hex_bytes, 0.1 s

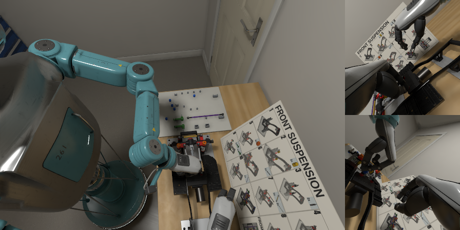R 126 587 79, 37 82 43, 31 -55 78, 12, tips 15 33 124, 21 60 125, 4 60 125. L 22 615 165, 4 100 0, -100 4 -8, 0, tips 9 -42 123, 19 -41 120, 6 -43 68. Base. Camera 732, -5 83 55, 100 6 0

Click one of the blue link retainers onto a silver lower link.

800800800800800800E04800800800800800800800800800800800800800800800FED8008008008008008008007FE7F1800800800
